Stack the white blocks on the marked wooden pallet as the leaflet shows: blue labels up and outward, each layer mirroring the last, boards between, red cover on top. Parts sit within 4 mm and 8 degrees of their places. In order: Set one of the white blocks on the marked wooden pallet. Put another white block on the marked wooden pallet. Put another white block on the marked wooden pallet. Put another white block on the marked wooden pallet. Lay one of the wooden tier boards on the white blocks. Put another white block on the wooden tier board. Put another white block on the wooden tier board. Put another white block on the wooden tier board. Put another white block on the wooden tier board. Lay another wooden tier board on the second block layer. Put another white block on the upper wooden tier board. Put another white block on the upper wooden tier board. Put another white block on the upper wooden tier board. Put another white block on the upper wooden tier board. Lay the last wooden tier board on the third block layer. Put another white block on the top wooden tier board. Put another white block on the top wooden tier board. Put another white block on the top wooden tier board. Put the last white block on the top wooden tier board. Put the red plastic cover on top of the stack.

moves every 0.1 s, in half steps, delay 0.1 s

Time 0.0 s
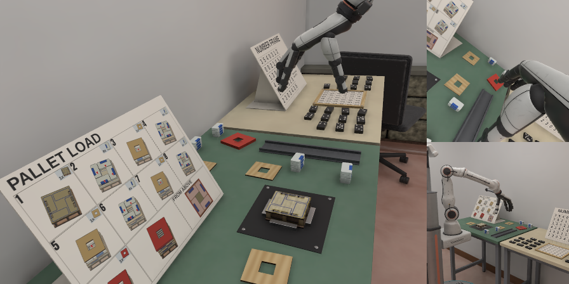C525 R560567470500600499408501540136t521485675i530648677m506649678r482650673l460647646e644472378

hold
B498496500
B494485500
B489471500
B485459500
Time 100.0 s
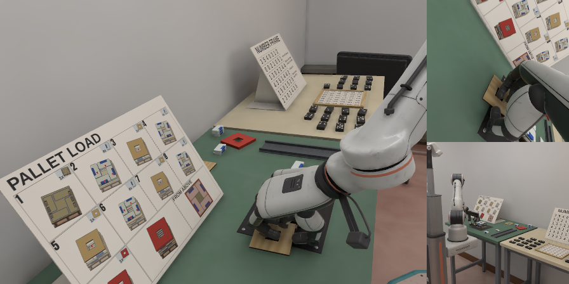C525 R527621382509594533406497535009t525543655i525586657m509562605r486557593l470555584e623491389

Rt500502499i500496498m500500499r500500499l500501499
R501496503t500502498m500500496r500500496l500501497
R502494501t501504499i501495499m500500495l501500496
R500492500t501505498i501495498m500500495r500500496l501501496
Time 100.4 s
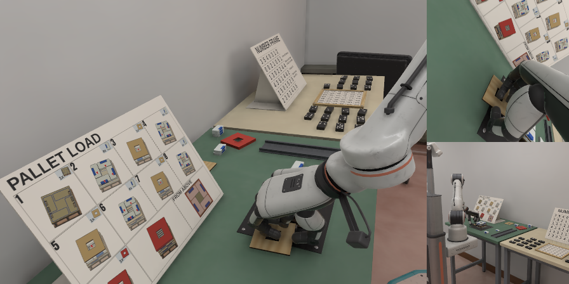C525 R527621382509594532406497535009t524543655i525585657m509562602r486557590l470556582e623491389

R499488497t500506498i501494498m500500495r500500496l501501496
R499482496t500507498i501493497m500500496r500500496
R500476494t500508498m500500496r500501496l500501497
R498470493m500500496r500501496l500501497
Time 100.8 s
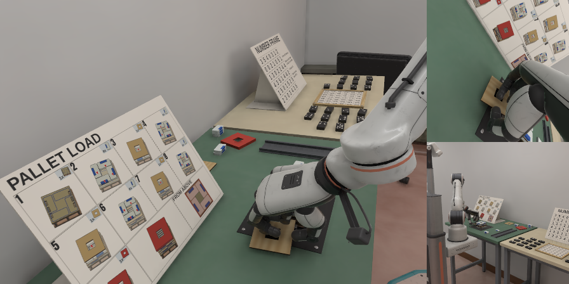C525 R526618381509594533406497534009t524543655i525584657m509562596r486557586l470557577e624490389

R498466495
R499466497t501508497m500500496r499501496l500501497
R503470499
R502476501m500501497r499501497l500501498
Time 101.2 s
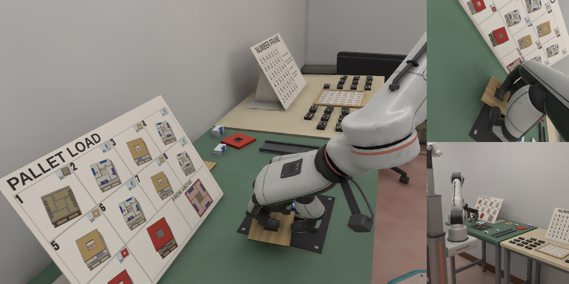C525 R526611380509594532406497535009t524543655i525584657m509562591r486558581l469559574e627488390

R502482501m500502498r500502498l500501498
hold
hold
hold
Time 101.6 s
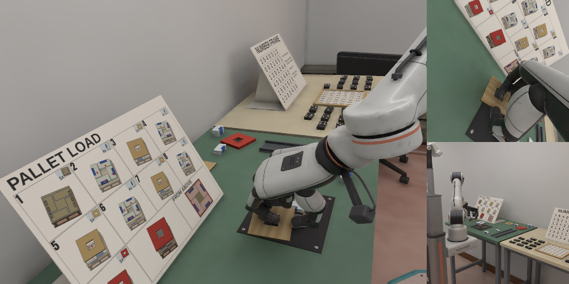C525 R526609379509594532406497535010t524543655i525584657m509564589r486560580l469560572e628487391

R505492510497500501500
R512486519493502502500
R525478536486504504500
R535474552482506504500
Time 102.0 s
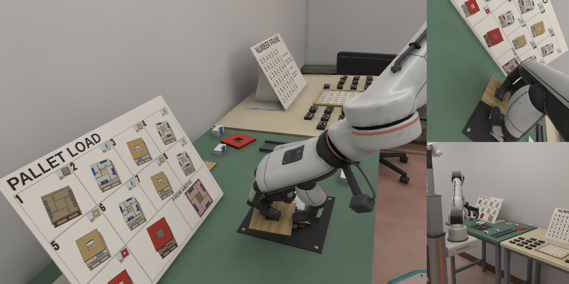C525 R528607383508596527407498536010t524543655i525584657m509564589r486560579l469560572e632484395

R542474568478506507500
R545482571478508509500
R542492561480508508500
R531500545483506505500
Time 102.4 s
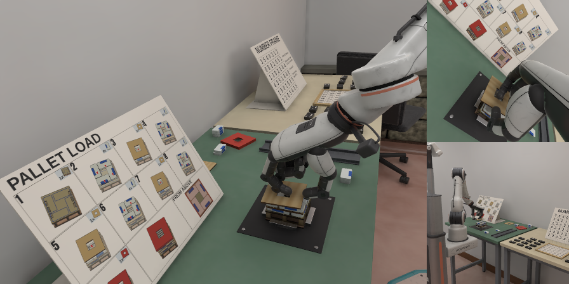C525 R537603398503600509409499541010t524543655i525584657m509564589r486560579l469560572e645477405

R518506527
R511508517496502501500
hold
hold
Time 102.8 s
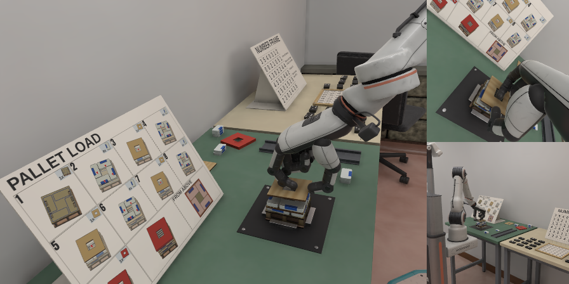C525 R539605400503600506409500542010t524543655i525584657m509564589r486560579l469560572e648476407

hold
R499506502503502499500
R497514501504504501500
R497516501502504501500
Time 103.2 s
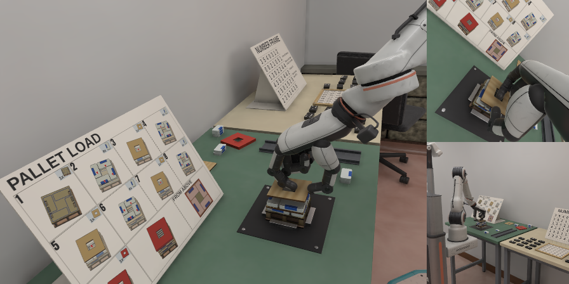C525 R539607401503600507410499544010t524543655i525584657m509564589r486560579l469560572e646476407

R499514502
R501512503
R502508501
R502502501
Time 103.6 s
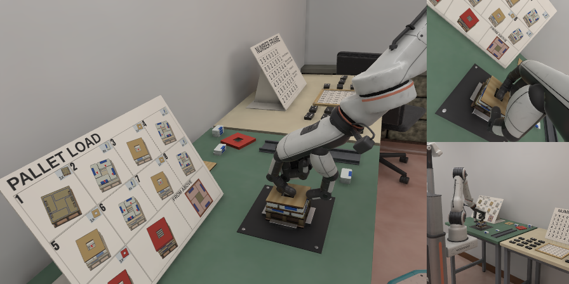C525 R538610401503600507410499545010t524543655i525584657m509564589r486560579l469560572e644477406

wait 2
R502500501t501504498i501497498
Rt501500500i500499500
Rt500499500i500501500
R503496503t499498500i499502500
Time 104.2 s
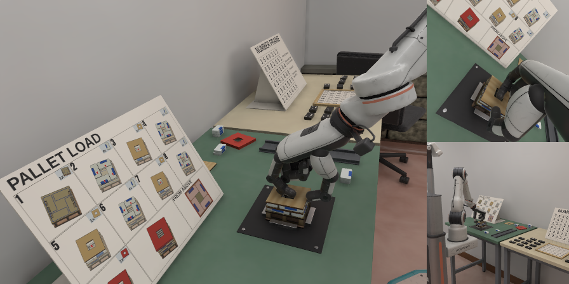C525 R538610400503600507410499544010t525542655i526584657m509564589r486560579l469560572e643477406

R503486503t499497500i499503500
R502476501t499495500i499508500m500499505r500498503l500499502
R502464501t499491500i499511499m500498510r500498509l501497508
R502456501t500495499m500497511l500498505
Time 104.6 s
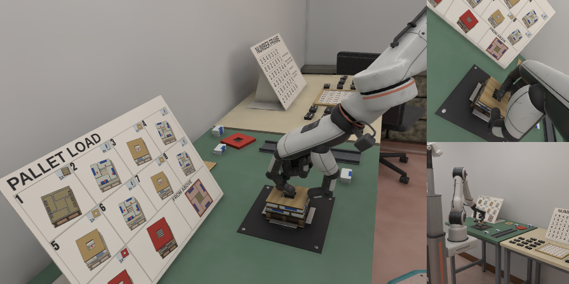C525 R538605401503600507410499544019t523537655i524592657m509562594r486558583l469558575e647476407

R502460501t500498499m500500509r500499505l502496505
R502470501m500500506r500500503l501498504
R501484503t500501500m500501504r500500503
Rr500500503
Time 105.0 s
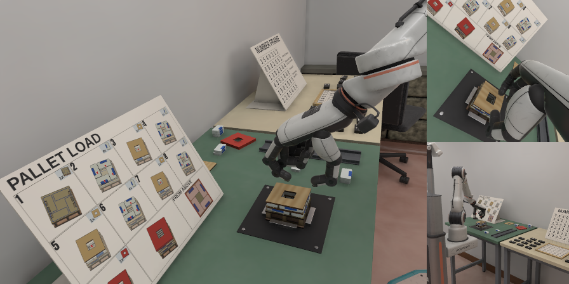C525 R538599400503600507410499544023t523535654i524597656m509562604r486558590l470555581e650475408

Rr500500503l500500502
Rr500500503l500500502
hold
Rt501497505i499506507
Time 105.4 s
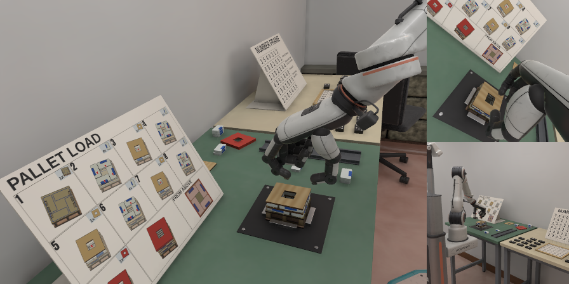C525 R538599401503600507410499544023t524535655i524597656m509562605r486558593l470555583e650475408

Rt500484517i497521519
Rt500469522i497539520
Rt499459516i499538512l501501501
Rt499465504i501528501
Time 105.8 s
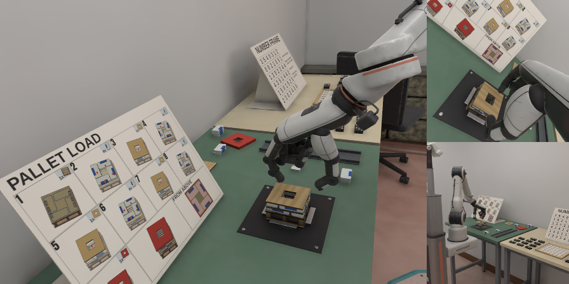C525 R538599401503600507410499544073t524505677i520636678m509562605r486558594l470555584e650475408

Rt498480498
Rt498491498
hold
R501498503t500506501i500498501
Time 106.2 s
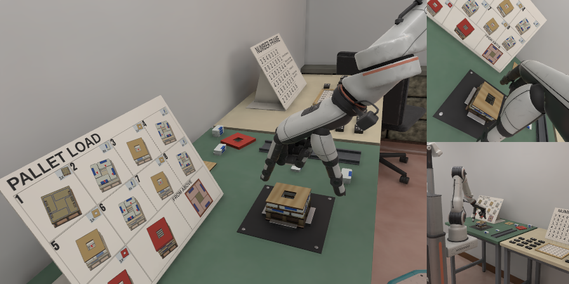C525 R538599401503600507410499544099t522485675i522648676m509562605r486558594l470556585e650475408

R495496513t500512502i500492502
R488494528499500502500t500517501i500489501
R477490553t500513500i500489501
R464488579497498501500t500510500i500489500
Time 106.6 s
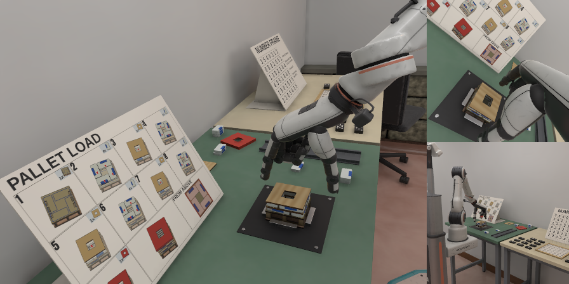C525 R536598405503600507410499544079t522499677i522638678m509562605r486558594l470556585e649475409

R453490598t499510500i499488500
R449492609497498503500t499514500i499489500
R447496615t500512500i500489500
R447500615499500504500t500510500i500489500
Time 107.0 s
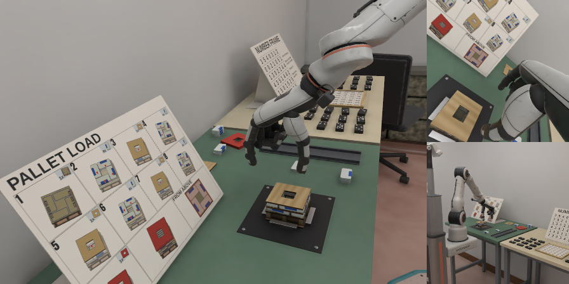C525 R525597426503600504410501543058t521513677i521624678m509562605r486558594l470556585e642477414

R449504611499498504500t500509500i500489500
R450506607t500509500i500488500
R453510604501500504500t500509500i500488500
R454514602501500504500t500503500i500494500
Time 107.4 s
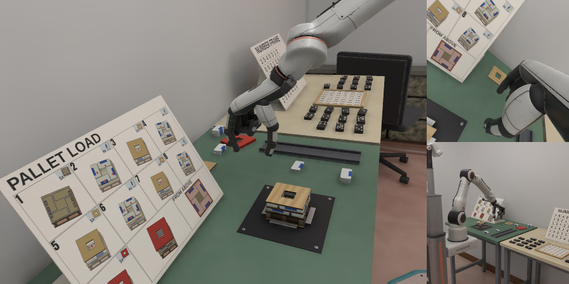C525 R513599449502600502409501541039t521525677i521609678m509562605r486558594l470556585e631483423

R454518602499500504500t500502499i500496499m500500499r500500499l500500499
R454520601499498504500t500500499i500497500m500500501r500499500l500499500
R456522597t500504500i500496500
R457524593501500504500m500500501
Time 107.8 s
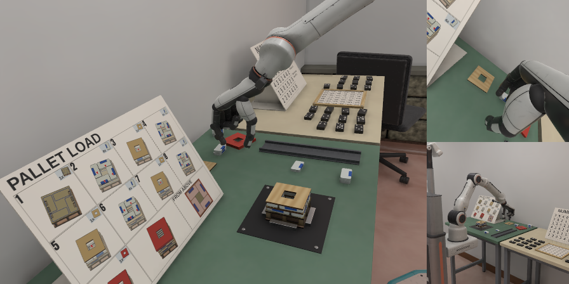C525 R502604471502600500408502540033t521528676i521603678m509562605r486557593l470555584e619492433

R464524579501500504500t500499501i500499500
R472522562501500504500t500503499i500495499m500500499r500500499l500501499
R482516540501500504500t500501500i500499500m499500500r499500500l500501500
R490512522t500502500
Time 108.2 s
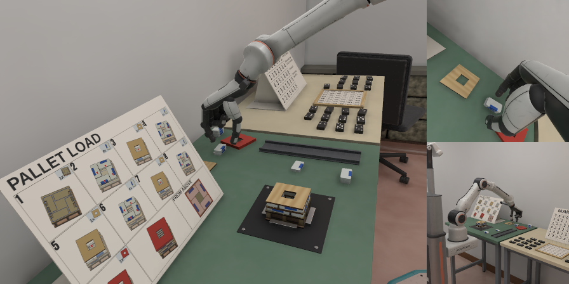C525 R494609487501600499408501540028t521531676i522600678m509562605r486557593l470555584e612501441

R497504509m500500501
hold
hold
hold
